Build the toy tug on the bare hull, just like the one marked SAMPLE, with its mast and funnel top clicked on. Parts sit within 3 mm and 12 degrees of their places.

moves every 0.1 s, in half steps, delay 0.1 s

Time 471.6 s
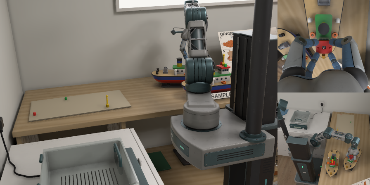C519 R568594682500600500580500560051t500465658i536500658m500535658r466500658e561535610

R500508500502502501500
R500508500
R500506500
hold
hold
Rt500507497i489500496m500488496r511500496
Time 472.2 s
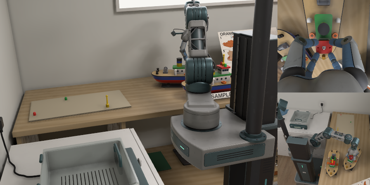C519 R568596682500600500581500559051t500465657i536500657m500535658r466500657e562534610

Rt500502499i495500498m500495498r504500498
Rt500496500i503500500m500503500r496500500
Rt500494500i505500500m500506500r493500500
Rt500493500i506500500m500507500r492500500
Rt500494500i504500500m500507500r493500500
Rt500498500m500504500
Rm500501500r499500500
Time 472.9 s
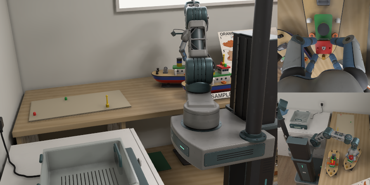C519 R568596682500600500581500559066t500458657i541500657m500543658r457500657e562534610

Rt500501500m500499500r501500500
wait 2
R500482500
R500466500
R500474500
hold
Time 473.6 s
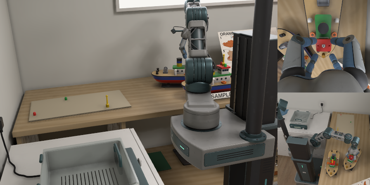C519 R568591682500600501581500559065t500458657i541500657m500542658r458500657e562534610

R500500500
hold
hold
R482492490500496500500t500506500i494500500m500494500r505500500
R462484481500492500500t500512500i488500500m500488500r511500500
R436482471500488500500t500512500m500488500r511500500
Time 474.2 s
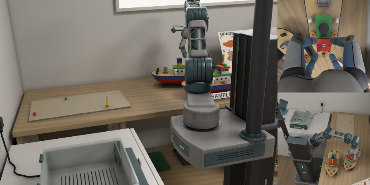C519 R566590681500600500579500561059t500461657i539500657m500539658r460500657e560533608

R418484462499484502500t500512500i488500500m500488500r511500500e470478467
R403488453500478504500t500505500i495500500m500495500r510500500e469478465
R391496444500474504500t500505500i495500500m500495500r504500500e463474459
R384504441499472506500i496500500m500496500r504500500
R384508441501472507500t500506498i491500497m500491497r507500497
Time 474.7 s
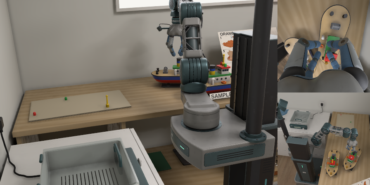C519 R544586671498600501569501573034t500474657i527500657m500527658r474500657e553528600

R386510442501472507500t500501500i498500500m500498500r502500500
R383512442501472507500t500506497i491500496m500490496r509500496
R384512445501472507500t500498501i502500501m500502501r499500501
R384512445502472508500
R387514444502472508500e471494475
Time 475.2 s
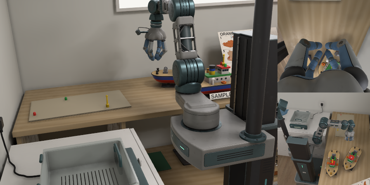C519 R513588656492600501547503588020t500480656i519500655m500519655r481500655e541523589

R387514444502472508500e470496479
R389516445502472508500e466498483
R386516446503470506500e462500486
R384518445505470507500
R386518446505470507500
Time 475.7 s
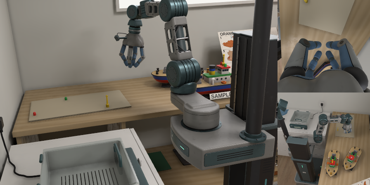C519 R479593640485599500519502598028t500476657i523500657m500523657r477500657e529522582

R387518444505468507500
R387520444507466508500
R387522444507466508500
R386520446507466508500
R388522447508468507500
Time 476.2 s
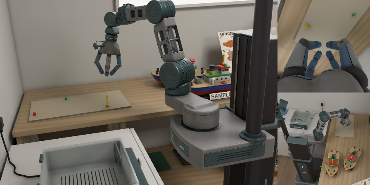C519 R448598625479598500488498599028t500476657i523500657m500523657r477500657e515524580

R388524447510468508500
R387524444510468508500e437520495
R389524445510470508500
R389526448510472508500
R386528446510472508500
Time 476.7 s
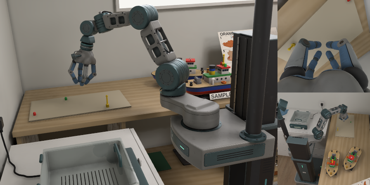C519 R418605610473596501461489591028t500476657i523500657m500523657r477500657e496530578

R386530446510472508500
R389530448508474507500
R390532451508476507500
R391534449508480507500
R402534455506484506500
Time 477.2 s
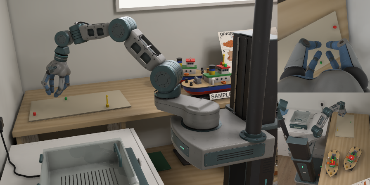C519 R390612597469595500442481579028t500476657i523500657m500523657r477500657e478540574

R416532462505490503500
R437526474503494502500
R453520481503496502500
R477510492
R492504498
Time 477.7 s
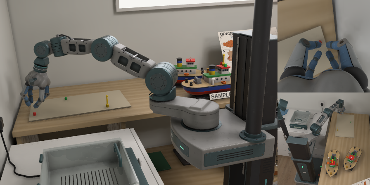C519 R370620587467595501435477572028t500476657i523500657m500523657r477500657e460558568

R499500502499500502500
hold
hold
hold
Ri507500499r506500500
Ri507500500r514500494
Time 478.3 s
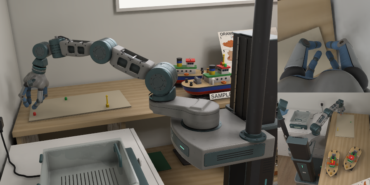C519 R369621587467594500435477572028t500476657i523500657m500523657r477500657e460559568

Ri508500500
Ri509500501r513500493
Rr513500492
Rr512500492
Rr512500491
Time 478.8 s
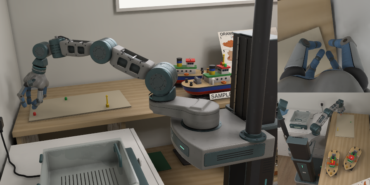C519 R369621587467594500435477572028t500476657i534500657m500523657r494500650e460559568

Ri501500500r511500491
Ri501500500r511500490
Rr510500490
Rr510500489
Rr509500489
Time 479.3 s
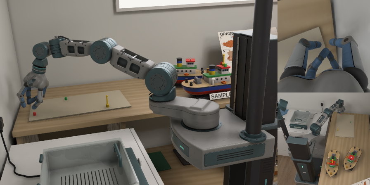C519 R369621587467594500435477572028t500476657i537500658m500523657r511500636e460559568

Rt500509501i494500501m500494501r509500489
Rt500514497r507500489
Rt500516495i494500501m500494500r505500491
Rt500519491i494500501m500494499r503500493
Rt500517492i494500501r502500494
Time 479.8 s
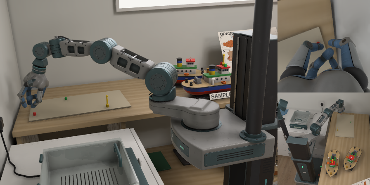C519 R369621587467594500435477572010t500489655i532500658m500518658r523500620e460559568

Rt500515493i494500501m500497500r501500495
Ri494500501r501500495
Ri493500499r500500495
Rt500503497i491500499r500500495
Ri491500498r500500495
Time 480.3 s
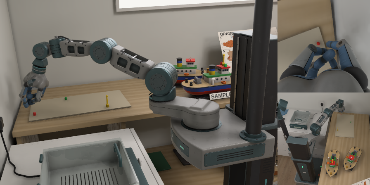C519 R369621587467594500435477572000t500506648i522500659m500518659r525500612e460559568

Rr500500495
Rr500500495
Rr500500495
R500502500r500500495
R500514500r499500495
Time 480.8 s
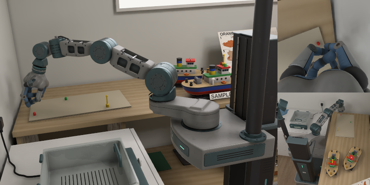C519 R369621587467594500435477572000t500506647i514500658m500518659r525500604e460559568

R500526500r499500495
R502532501r499500496
R501532503
R500532500
R501530498e502508505
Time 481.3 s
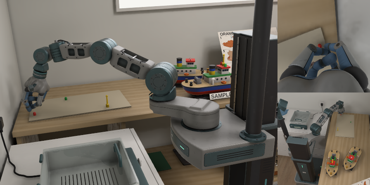C519 R369627587467594500435477572000t500506647i514500658m500518659r524500599e460560568

R507518499
R517506502
R526502498t500503498
R533504498t500504498
R539504499i499500499
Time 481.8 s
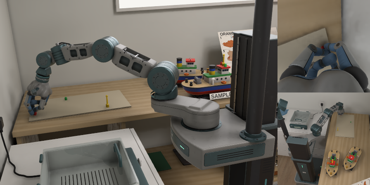C519 R372631587466594501435476572000t500508646i515500658m500518659r524500598e462557569

R539498499t500502499
R540498497t500501499
R539500499t500500499
R538500501
R537500500
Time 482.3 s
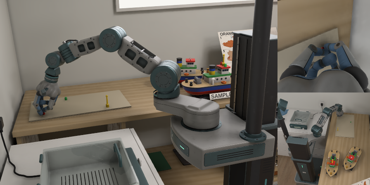C519 R382631587466594501435476572000t500508646i514500657m500519660r524500598e471547570

R529500498
R522500498
R512500500
hold
R497500501
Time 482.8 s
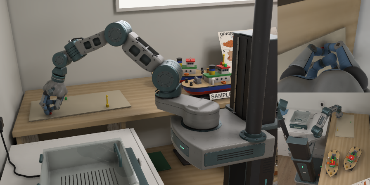C519 R389631587466594501435476572000t500507646i514500657m500518659r524500598e476542570

R496500500
hold
R498498499
R497486501
R497474501
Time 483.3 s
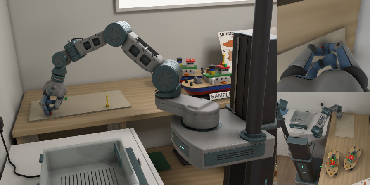C519 R389631587467594500435477572000t500507646i514500657m500518659r524500598e475542570

R497468501
R498468499
R498480499
hold
hold
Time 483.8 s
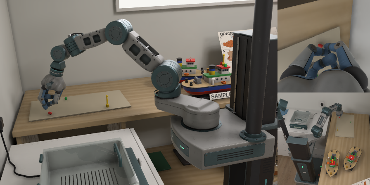C519 R388624587467594500435476572000t500507646i514500657m500518659r524500598e476541570

hold
R500498500498512499500t500484508i506500500m500502498r491500528
R500498500496526495500t500467511i514500500m500510498r449500559
R498498499493538492500
R497498501491550491500t500479505r465500530
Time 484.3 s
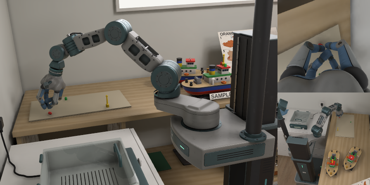C519 R388624587469595502444480580018t500486655i522500657m500522658r504500638e476541569

R497498501491562488500r479500510
R498496499487570486500
R498496499487572486500t500499500
R499496502487572486500r497500501
R497496501488572484500e461546492
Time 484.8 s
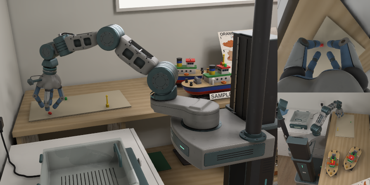C519 R388623587485599506505495600037t500472658i528500657m500528657r472500657e466547564

R497496501490572485500
R499498502489566487500
R499498502490556490500
R499500502493542492500
R499500502497530494500
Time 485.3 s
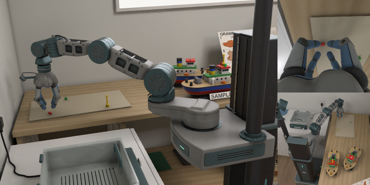C519 R388622588498600501555500584037t500472658i528500657m500528657r472500657e458558563

R500500500497516496500e491532504
hold
hold
hold
hold
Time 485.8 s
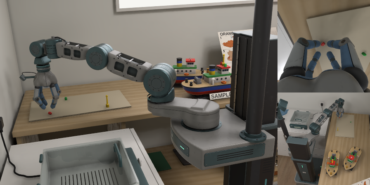C519 R388622588500600500563500578037t500472658i528500657m500528657r472500657e456564564

hold
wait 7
Rt500506500i494500501m500494500
Ri486500494
Ri486500494
Ri486500494
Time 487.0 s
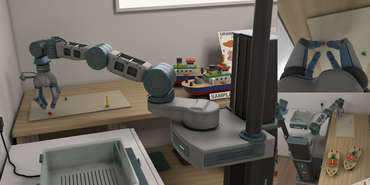C519 R388622588500600500563500578027t500477658i520500655m500523658r472500657e456564564

Ri487500493
Ri487500492
Ri488500492
Ri488500491
Ri489500491
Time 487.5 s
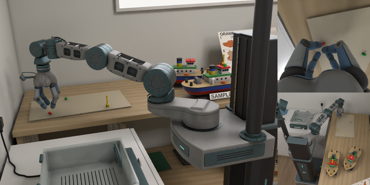C519 R388622588500600500563500578025t500478658i501500645m500522657r472500657e456564564

Ri489500490
Ri490500490
Ri490500489
Ri491500489r506500501
Ri492500489r512500496
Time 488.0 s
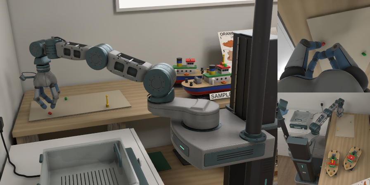C519 R388622588500600500563500578025t500478658i486500630m500522657r472500657e456564564

Ri492500488r514500494
Ri494500489r514500494
Ri496500491r513500493
Ri497500492r513500493
Ri498500493r513500493
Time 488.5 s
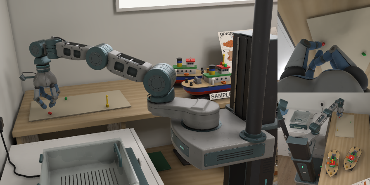C519 R388622588500600500563500578025t500478658i477500616m500522657r485500653e456564564

Ri499500493r512500492
Ri499500494r512500492
Ri500500494r512500492
Ri500500494r511500491
Ri500500495r511500491
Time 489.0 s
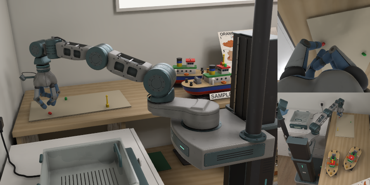C519 R388622588500600500563500578025t500478658i476500604m500522657r500500644e456564564

Ri500500496r510500490
Rr508500495
Rr509500491
Rr508500492
hold
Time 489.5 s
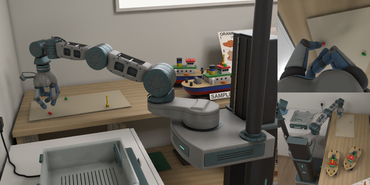C519 R388622588500600500563500578025t500478658i476500598m500522657r511500635e456564564

hold
hold
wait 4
R496502498503500506500r503500497
R499506497509500512500e535434494
R506508497515500518500
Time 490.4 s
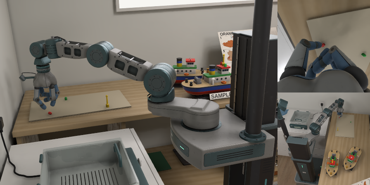C519 R387623587496600503563500578025t500478658i477500598m500522657r514500631e459558564

R508512498518500521500
R504510497516500520500
R504510497514500517500
R503516499
R501524498503500504500
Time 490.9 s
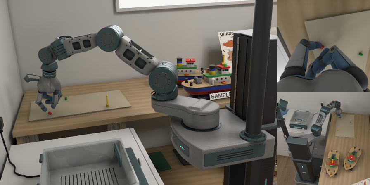C519 R388627587481597516563500578025t500478658i477500598m500522657r514500631e468545561

R498526499
R500522500
hold
R500504500
hold
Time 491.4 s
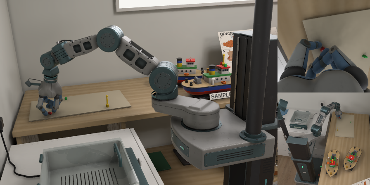C519 R388631587481597516563500578026t500477658i477500598m500522658r514500631e468546561

Rt500499500
hold
hold
Rm500501501
R500500500
Rt500499501
hold
Rt500501500m500502501
Rm500502500
Rt500503501m500498500
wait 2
Rt500503500
Rt500503500
hold
Rt500503500
Rt500504499
Rt500506498
Rt500507497
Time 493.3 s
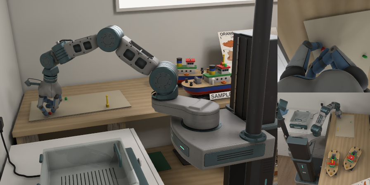C519 R388630587480597515563501578019t500482659i477500598m500520658r514500631e468546561

Rt500508496
Rt500507496
Rt500501500
Rt500497502m500500501
Rt500496502
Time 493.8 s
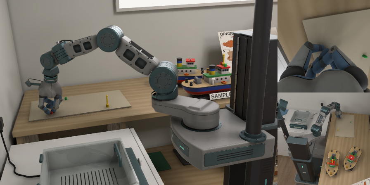C519 R388631588481597516563500578010t500490656i477500598m500519657r514500631e468546561

Rt500497501m500498500
Rm500498500
hold
Rm500498500
Rm500498500
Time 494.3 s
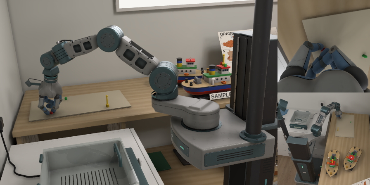C519 R388631588481597516563500578012t500487657i477500597m500518658r514500631e468546561

hold
Rm500498500
hold
R499502497
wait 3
R498500499
hold
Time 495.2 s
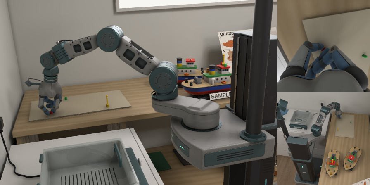C519 R388630588481597516563500578012t500487657i477500597m500518659r514500631e468546561

hold
hold
hold
hold
Rt500502500m500498500
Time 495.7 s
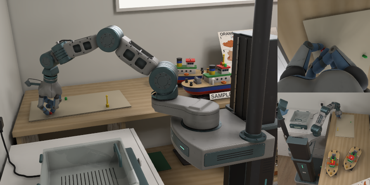C519 R388631587481597516563500578010t500487657i477500597m500516658r514500631e468546561

hold
Rm500498500
Rm500497499
Rt500501500
Rt500502500m500497499
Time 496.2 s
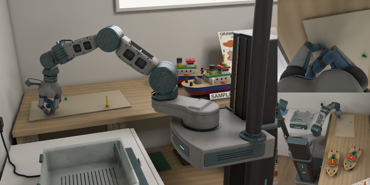C519 R388630587481597516563500578008t500488658i477500597m500514658r514500631e468546561

Rt500503500m500497499
hold
Rt500503499m500497499
Rt500502498m500496499
hold
hold
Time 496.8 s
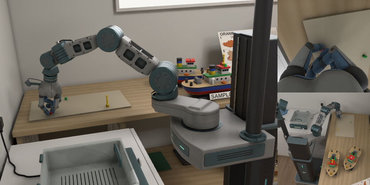C519 R388630587480597516563500578006t500489658i477500597m500514659r514500631e468546561

R500500500
R500498500
R500496500
R501494498
R501492498t500499500m500499499e504504505
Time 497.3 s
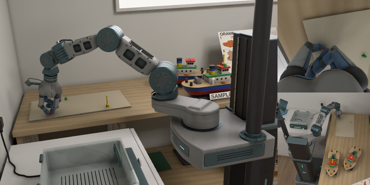C519 R388630587481597516563500578005t500489657i477500597m500512659r514500631e468545561

R500490500t500498501m500501500e504504505
R499488502t500498501m500501500
R498484499
R499484497
R502484501t500501500
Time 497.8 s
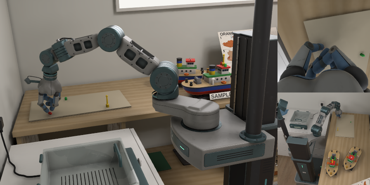C519 R388627587481597516563500578005t500488658i477500597m500512658r514500631e469546562

R500486500
R500490500
hold
R500498500
hold
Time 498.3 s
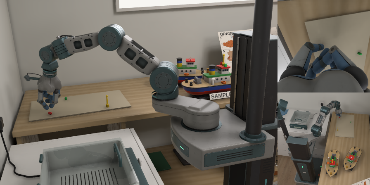C519 R388624587481597516563500578004t500489658i477500597m500512658r514500631e469545561

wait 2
Rt500497500m500502500
hold
Rm500502500
Rt500497500m500502500
Rm500502500
Rt500497500m500502500
Rt500497500m500502500
Rm500502500
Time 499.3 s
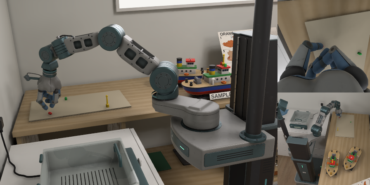C519 R388624587481597516563500578013t500483658i477500597m500515658r514500631e469545561

Rt500497500m500502500
Rt500497499m500502500
Rm500502500
Rt500496500m500502500
R500502500m500502500
R500514500t500497501m500502500
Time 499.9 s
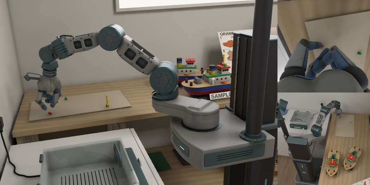C519 R388624587481597516563500578022t500478657i477500597m500519658r514500631e469545561

R501528498m500502500
R503532499m500502500
R501526498m500502500
R501514498m500502500
Rm500502500
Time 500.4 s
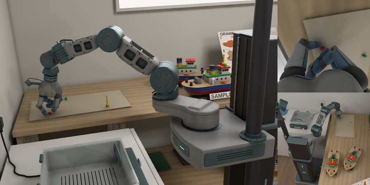C519 R388631587481597516563500578027t500476658i477500597m500522658r514500631e468546562

Rm500502500
Rm500502500
hold
hold
Rt500503501m500498500
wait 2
Rt500503501m500498500
Rm500498500
Rt500503500m500498500
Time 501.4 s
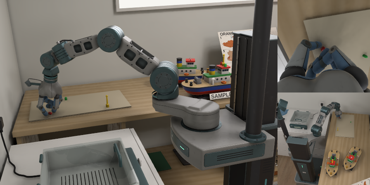C519 R388630587480597516563500578024t500479659i477500597m500521658r514500631e468546562

Rt500504500m500498500
Rt500505499m500498500
Rt500506498m500498500
Rt500508496m500498500
Rt500508496m500498500
Rt500504498m500498500
